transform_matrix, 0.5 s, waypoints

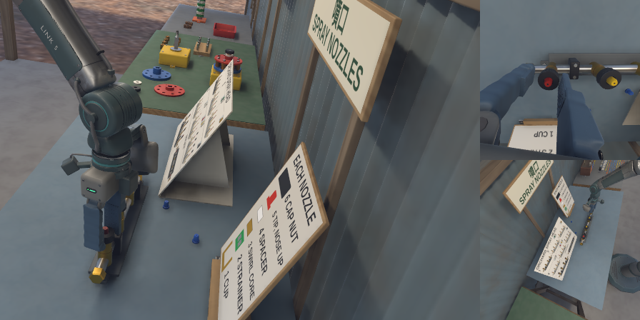R 579 -418 918, 1 1 -100, 51 86 1, 44. Base. Camera 580 -1077 1460, 29 83 -48, 96 -24 16
matrix: -0.860 0.511 0.009 0.579 0.511 0.860 0.008 -0.418 -0.004 0.011 -1.000 0.918; gripper: 0.044
base: 0.000 0.000 0.000

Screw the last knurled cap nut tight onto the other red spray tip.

matrix: -0.812 -0.584 -0.001 0.558 -0.584 0.812 0.013 -0.419 -0.007 0.012 -1.000 0.917
